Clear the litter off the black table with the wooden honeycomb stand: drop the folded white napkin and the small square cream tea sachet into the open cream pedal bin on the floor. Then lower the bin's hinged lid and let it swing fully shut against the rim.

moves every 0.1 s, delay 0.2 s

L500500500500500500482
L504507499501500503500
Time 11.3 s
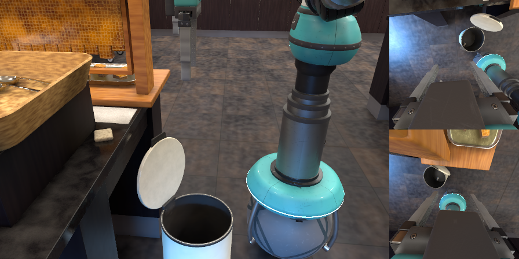C527 R486545512500600500513500599080e528496564 L496547408500600500511500599080e562489396

L509517498501500507500
L511523499502499509500
L509524503502500509500
Re500500500 L506524505502500509500e508582495
L504524505502500509500e508571503
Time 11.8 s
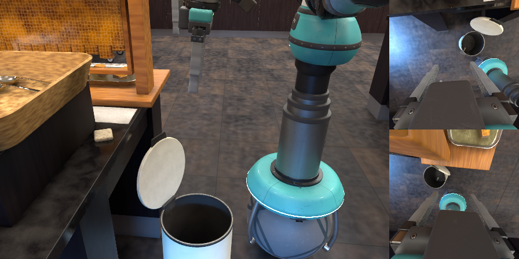C527 R486545512500600500513500599080e528496564 L500555409487599503511498599071e570511389

L500528509502499510500e512551506
L490530518502499512500e512537507
L478527526503499513500
L467523532503499514500e494515506
L461516534502500513500e484509506
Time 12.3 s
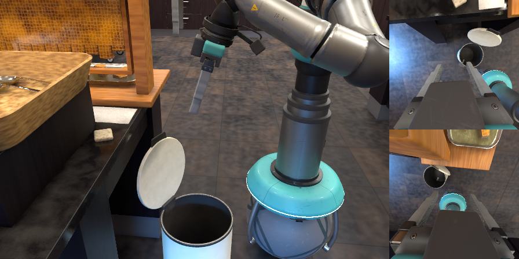C527 R486545512500600500513500599080e528496564 L494571419464593508511495599062e575538391

L459511533502499512500e476510509
L459508532502499510500e470517515
L458507533502499508500e466525522
L457506533501499507500
L458506532500499505500
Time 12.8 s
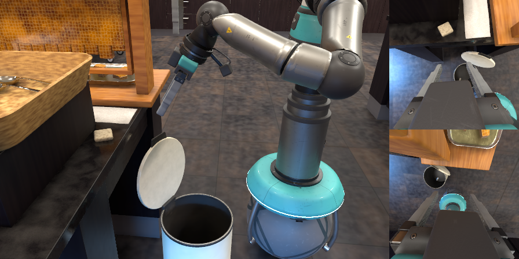C527 R486545512500600500513500599080e528496564 L474576436449585510511494599062e561546399

L458506532500499502500
L459506531499498499500
L460507530498498497500
L461508530497498495500
L468509524497499494500
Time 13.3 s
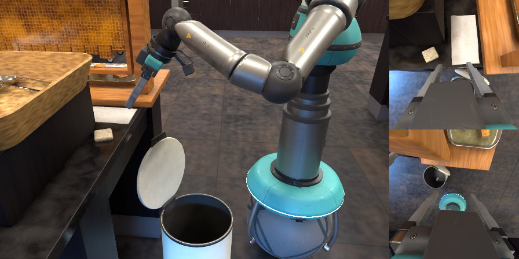C527 R486545512500600500513500599080e528496564 L450580456448585507508497600062e539553418

L476509518497499494500
L487507508498499495500
hold
L500500499
hold
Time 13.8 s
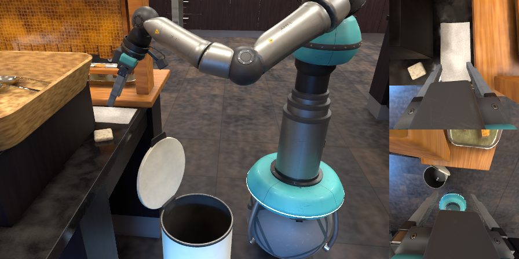C527 R486545513500600500513500599080e528496564 L442583462455589503507500600062e527549433

L500501500
L494510500500500501500
L487521500500499501500
L484527500
L485526500
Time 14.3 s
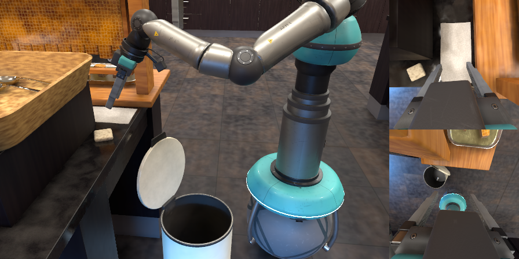C527 R486545512500600500513500599080e528496564 L438589462454589503506500600062e527550434

L491518500499500501500
L497509500
L500508500500500500500
L501507499
hold
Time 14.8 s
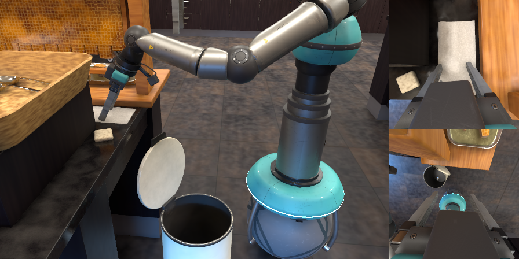C527 R486545512500600500513500599080e528496564 L435594463453588503506500600062e526551438

L501506499500500499490
L501506499500500499490
L501505499500500499490
L502505500500500498490
L502505500500500498490
L502505500500500499490
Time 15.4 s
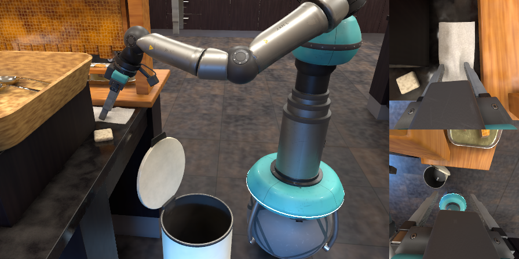C527 R486545512500600500513500599080e528496564 L435594462453588503506500600043e526551438

L502505499500500499490
L502505499500500499490
L502506499500500499490
L502505499500500499490
L502505499499499499490
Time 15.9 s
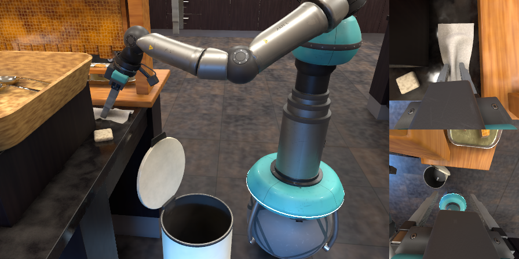C527 R486545512500600500513500599080e528496564 L435594463453588503507500600021e526551438

L501505500499499498493
L501506500500500498494
hold
L502505498
hold
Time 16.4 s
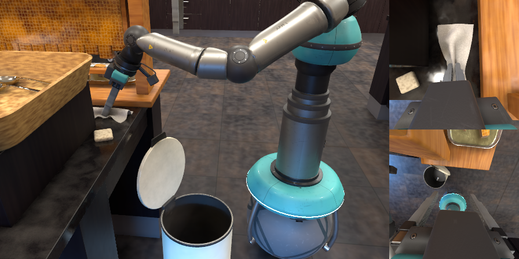C527 R486545512500600500513500599080e528496564 L435594463453588503506500600007e526551438

hold
L506490499
L513480498499499498500
L523471497500499498500
L533471495500499497500
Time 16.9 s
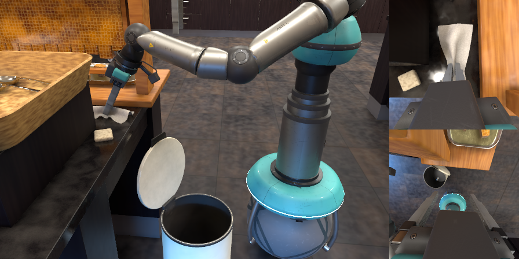C527 R486545512500600500513500599080e528496564 L438588462454589502505500600006e526550436

L541480494499499498500
L546494494499498498500
L548510494500498497500
L546523494500499497500
L541532496500499497500
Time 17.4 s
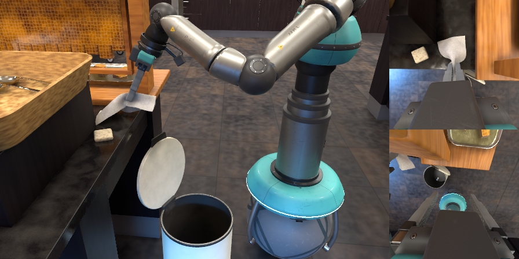C527 R486545512500600500513500599080e528496564 L461584459458591501503501600006e537555424

L537537497500499497500
L532540497500498498500
L529543498500498498500
L527546499500499498500
L524547499500499498500
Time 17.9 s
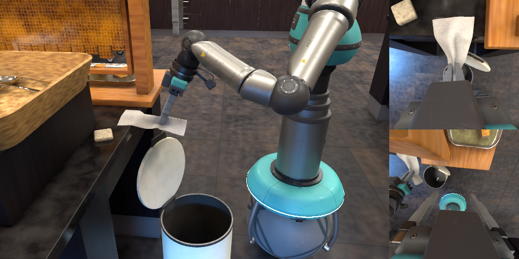C527 R486545512500600500513500599080e528496564 L478603457461592499500501600006e553563416

L522547499500499498500
L520548500500499498500
L519549500500498498500e517510503
L518549501e515510505
L516549501500499499500
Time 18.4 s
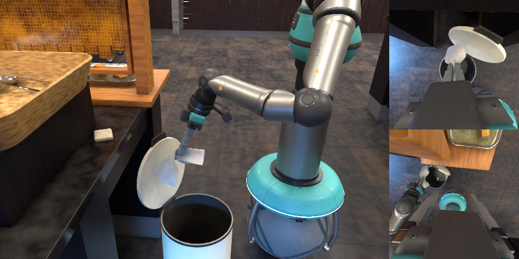C527 R486545512500600500513500599080e528496564 L490629457464593499498501600006e565569415

L515550500500499499500
L513550500500498499500
L512550500
L510550500500499499500
L509549500500499499500
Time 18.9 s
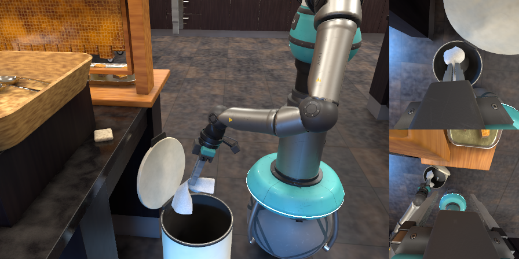C527 R486545512500600500513500599080e528496564 L499659457466594498495501600006e571576422

L505540501501498500500
L502529500
L501515500500500500500
hold
hold
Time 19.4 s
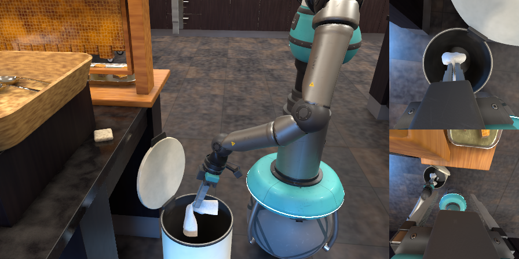C527 R486545512500600500513500599080e528496564 L501676457467594498494500600006e570581432

hold
hold
hold
hold
hold
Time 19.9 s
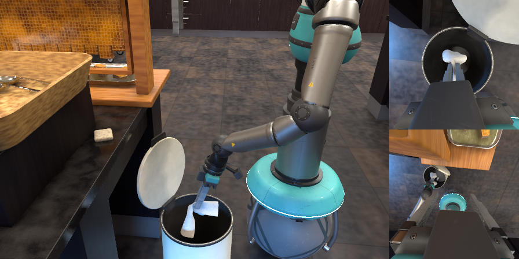C527 R486545512500600500513500599080e528496564 L501675457467594498494500600006e570581432

L499498500500500500540
L499496499500500500540
L499495499500500500540
L500494499500500500540
L499488500500499501540
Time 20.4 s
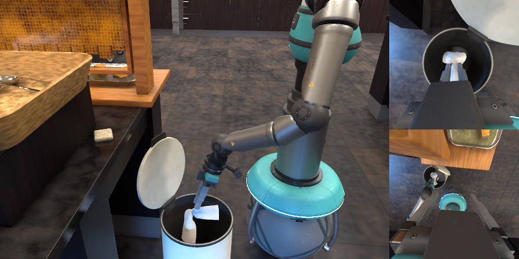C527 R486545512500600500513500599080e528496564 L500674457467594498494500600025e570580431

L497480499500498502538
L492467496500498502500e502491482
L488456493500498503500
L485452491500498503500
L484452490500498503500
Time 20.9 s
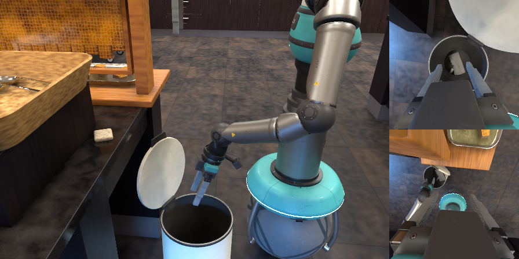C527 R486545512500600500513500599080e528496564 L497660455464593497491500600070e571577423

L481452489500498503500
L480453489500497503500
L479454489500497503500
L478453488499497503500
L479454487499497503500
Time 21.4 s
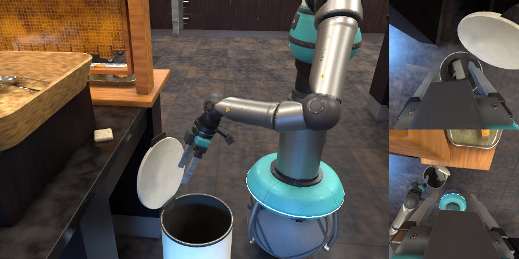C527 R486545512500600500513500599080e528496564 L486631448458591494485499599072e568570415

L477454487500497504500e484485491
L476456487499497503500
L475456487499497503500
L474457487499497503500
L472458487499496504500
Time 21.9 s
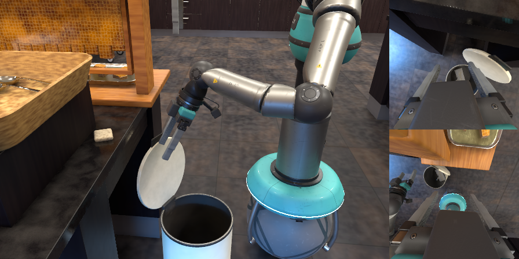C527 R486545512500600500513500599080e528496564 L474609442453588491480500598072e559563411

L470459487499496504500
L468461487499496504500
L465464487499496504500
L464470488499496503500
L470482490499497503500
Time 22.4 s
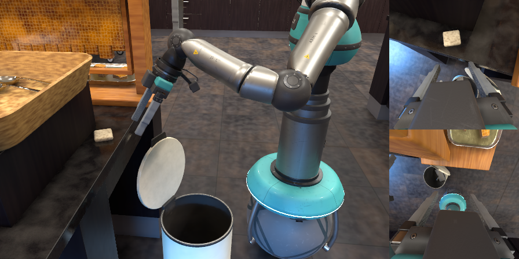C527 R486545512500600500513500599080e528496564 L455585435448584485472500596072e546556415

L477492493499498503500
L487498497
L496500499499499501500
hold
L500500500500500500500
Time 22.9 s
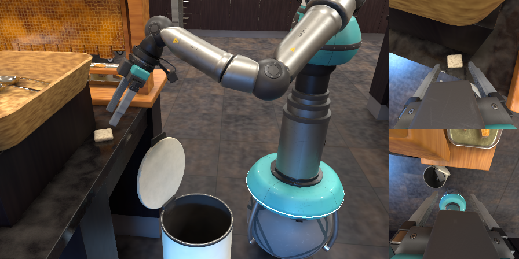C527 R486545512500600500513500599080e528496564 L447582432446582482469500595072e539553419

hold
hold
L499502500
L494510497501501499500
L488519494501501498500
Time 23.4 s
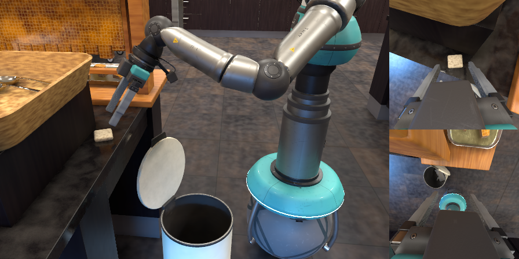C527 R486545512500600500513500599080e528496564 L446582432446582483470500595072e539553419

L484524494501501498500
L485524495
L492516497
L498507498
L500503500
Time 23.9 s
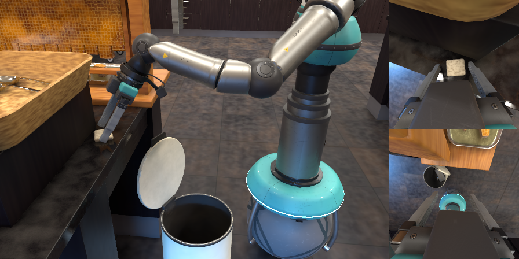C527 R486545512500600500513500599080e528496564 L440593430448584484471500596072e536554423

L500503500500500500460
L500502500500500500460
L500501500500500500460
L499501501500500500466
hold
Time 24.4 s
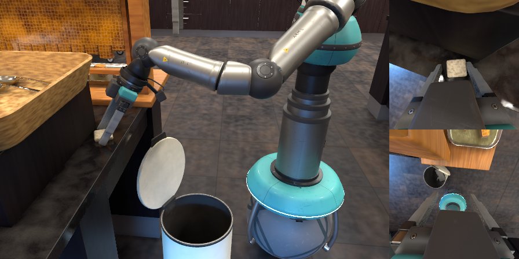C527 R486545512500600500513500599080e528496564 L440594429448584484471500596054e536554423

L500501501
hold
L500502500
L500503500
L500504500
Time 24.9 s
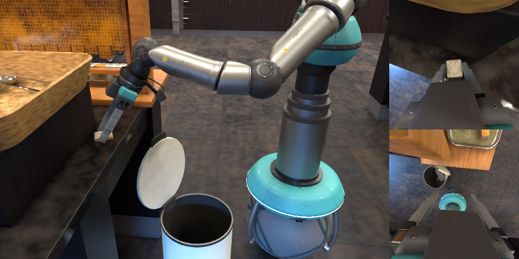C527 R486545512500600500513500599080e528496564 L440594430448584484471500596038e536554423

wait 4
L505489502500501499500
L513478504500502498500
L522470506500502498500
L530474509500502497500
L536488512500502497500
